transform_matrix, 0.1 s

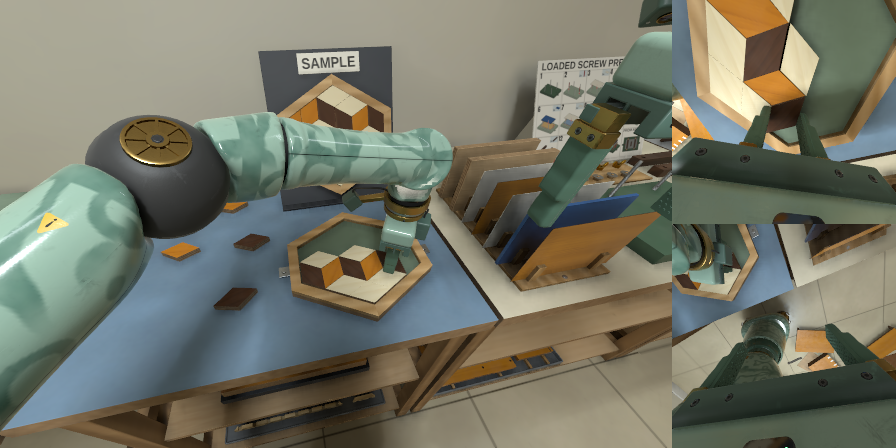R 379 -257 280, 0 0 -100, 0 -100 0, 110. L 532 -134 37, 1 1 -100, 93 -37 0, 37. Base. Camera 222 -6 421, 73 -5 -68, -7 -100 0
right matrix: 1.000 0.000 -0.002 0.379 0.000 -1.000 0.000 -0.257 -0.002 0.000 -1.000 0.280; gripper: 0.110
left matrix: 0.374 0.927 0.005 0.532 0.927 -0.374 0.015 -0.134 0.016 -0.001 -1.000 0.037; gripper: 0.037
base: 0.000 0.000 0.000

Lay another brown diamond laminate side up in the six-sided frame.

right matrix: 1.000 0.000 -0.001 0.379 0.000 -1.000 0.000 -0.256 -0.001 0.000 -1.000 0.280
left matrix: 0.374 0.928 0.003 0.531 0.927 -0.374 0.015 -0.134 0.015 -0.003 -1.000 0.038; gripper: 0.055
